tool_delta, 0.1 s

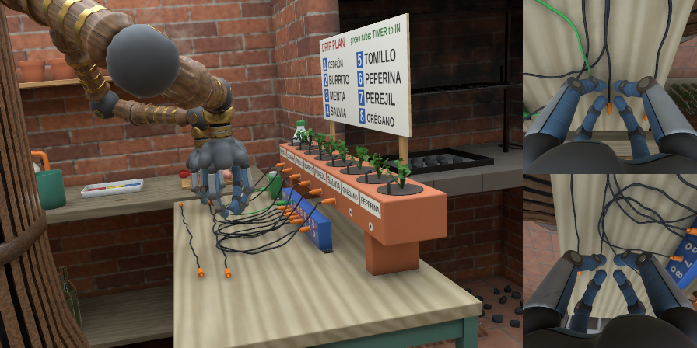R -108 312 1138, 1 100 0, 91 -1 -42, 26, tips 0 -23 179, 23 0 179, 0 23 179, -23 0 178. L -216 391 1580, 0 100 0, -58 0 -82, 26, tips 0 22 179, 23 0 179, 0 -23 179, -23 0 179. Base. Camera 434, -2 20 98, 100 9 0

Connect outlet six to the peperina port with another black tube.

R461508510501499517499t500500500i501500500m500500500r500500500 L500500500500500500501t500500500i500500500m500500500r499499500 B500500500
